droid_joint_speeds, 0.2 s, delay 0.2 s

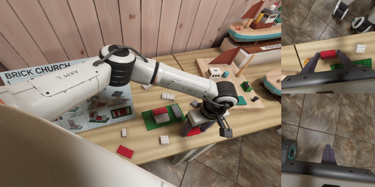R joints -16 9 9 28 -86 -3 -98, 73 -423 333, 19 -27 -94, -5 -96 26, 0. L joints 76 -5 -100 69 -101 77 -65, 436 -81 757, 0 0 -100, -62 78 0, 80. Torso joints 343. Base. Head 25 52. Camera 138 32 1305, 56 26 -79, 42 -91 0

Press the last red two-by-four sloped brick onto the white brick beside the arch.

[0.00, 0.00, 0.00, 0.00, 0.00, 0.00, 0.00, 1.00, 0.00, 0.00, 0.00, 0.00, 0.00, 0.00, 0.00, 0.59, 0.000, 0.000, 0.000, 0.00, 0.00, 0.00]
